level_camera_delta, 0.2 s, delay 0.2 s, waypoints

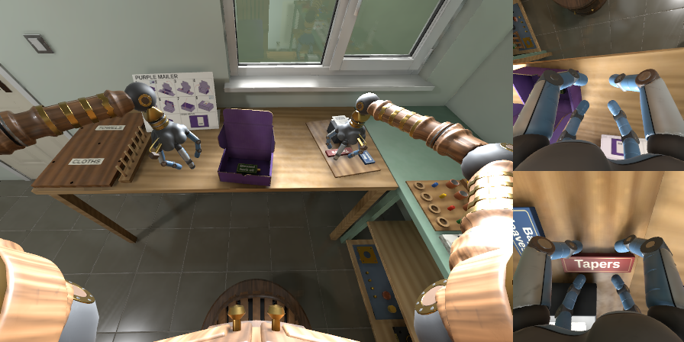R 434 711 685, -1 100 6, -82 -5 57, 87, tips 0 -53 179, 54 0 179, 0 53 179, -53 0 179. L -283 586 512, 21 98 -2, -77 15 -62, 62, tips 0 41 179, 41 0 179, 0 -41 179, -41 0 179. Base. Head 0 52. Camera 1562, 0 79 61, 100 0 0

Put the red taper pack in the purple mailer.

R500500500500500500481t500511500i489500500m500491500r511500500 L500500500500500500500t500500500i501500500m500500500r500500500 B500500500 E499500
